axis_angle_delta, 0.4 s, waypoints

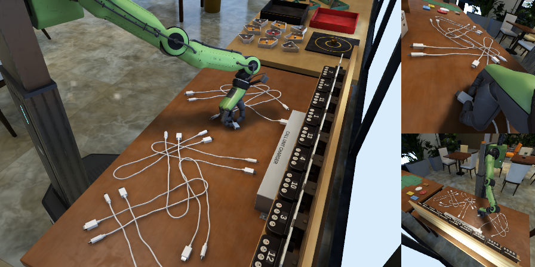R 377 -573 803, -3 -29 -96, -99 16 -2, 6, tips 18 33 103, 18 64 108, 7 44 74, -10 41 66. Base. Camera -332 -1143 1536, 52 55 -65, 73 -68 1

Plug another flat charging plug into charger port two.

position: -0.2 0.0 0.2; rotation: -0.08 0.81 0.59 0.8; gripper: 1.3; thumb: -0.3 -0.7 0.6; index: 0.0 0.0 0.0; middle: 0.0 0.0 0.0; ring: 0.0 0.0 0.0
base: 0.0 0.0 0.0
